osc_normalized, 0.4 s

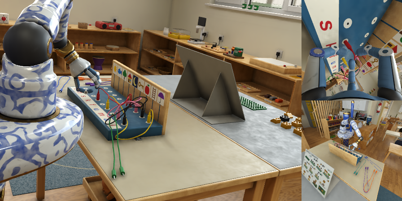R 541 308 828, 45 -50 -74, 55 -49 67, 27, tips 0 -21 132, 18 10 133, -19 11 132. Base. Camera -364 -764 1244, 73 62 -30, 67 -73 12

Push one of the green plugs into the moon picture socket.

[-0.214, -0.304, 0.172, 0.136, -0.054, -0.287, 0.62, 0.000, 0.000, 0.000, 0.000, 0.000, 0.000, 0.000, 0.000, 0.000, 0.000, 0.000, 0.000]
